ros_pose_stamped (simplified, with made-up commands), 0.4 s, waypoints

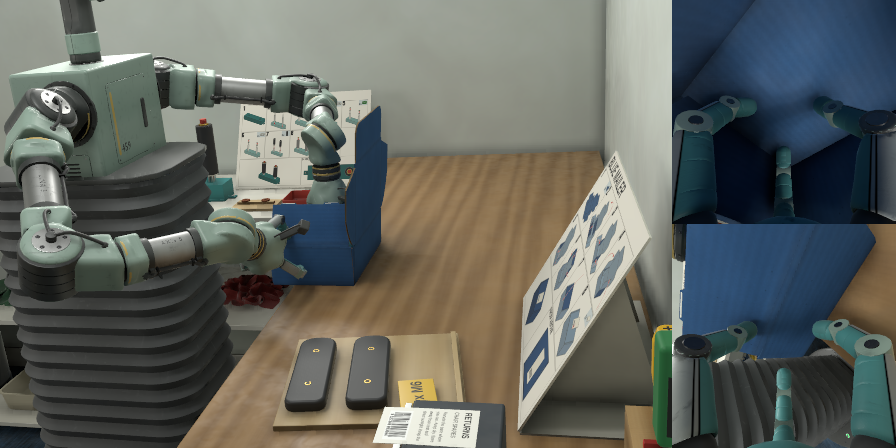R 430 -109 71, 5 88 -48, -12 -47 -87, 66, tips 0 -40 146, 36 21 146, -36 21 147. L 472 105 17, 0 0 -100, -21 -98 0, 68, tips 0 42 146, 35 -20 145, -38 -23 146. Base. Camera 920 -1463 583, -26 92 -30, 97 24 -9
right_pose: {position: {x: 0.4300, y: -0.1086, z: 0.0714}, orientation: {x: -0.857, y: 0.065, z: 0.011, w: 0.511}}
right_gripper: {position: 0.0660}
right_thumb: {thumb_x: 0.0000, thumb_y: -0.0397, thumb_z: 0.1464}
right_index: {index_x: 0.0359, index_y: 0.0208, index_z: 0.1463}
right_middle: {middle_x: -0.0362, middle_y: 0.0210, middle_z: 0.1467}
left_pose: {position: {x: 0.4717, y: 0.1050, z: 0.0167}, orientation: {x: 0.994, y: -0.107, z: -0.002, w: 0.000}}
left_gripper: {position: 0.0682}
left_thumb: {thumb_x: 0.0000, thumb_y: 0.0421, thumb_z: 0.1462}
left_index: {index_x: 0.0345, index_y: -0.0200, index_z: 0.1454}
left_middle: {middle_x: -0.0381, middle_y: -0.0226, middle_z: 0.1457}
base: {forward: 0.0000, left: 0.0000, turn_left: 0.000}

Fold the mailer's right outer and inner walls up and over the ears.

right_pose: {position: {x: 0.4431, y: -0.0853, z: 0.0621}, orientation: {x: -0.908, y: 0.005, z: 0.000, w: 0.418}}
right_gripper: {position: 0.0681}
right_thumb: {thumb_x: 0.0000, thumb_y: -0.0432, thumb_z: 0.1473}
right_index: {index_x: 0.0360, index_y: 0.0207, index_z: 0.1467}
right_middle: {middle_x: -0.0362, middle_y: 0.0211, middle_z: 0.1466}
left_pose: {position: {x: 0.4715, y: 0.1058, z: 0.0084}, orientation: {x: 0.994, y: -0.106, z: -0.001, w: 0.001}}
left_gripper: {position: 0.0711}
left_thumb: {thumb_x: 0.0000, thumb_y: 0.0440, thumb_z: 0.1468}
left_index: {index_x: 0.0371, index_y: -0.0213, index_z: 0.1463}
left_middle: {middle_x: -0.0373, middle_y: -0.0215, middle_z: 0.1463}
base: {forward: 0.0001, left: -0.0001, turn_left: 0.000}
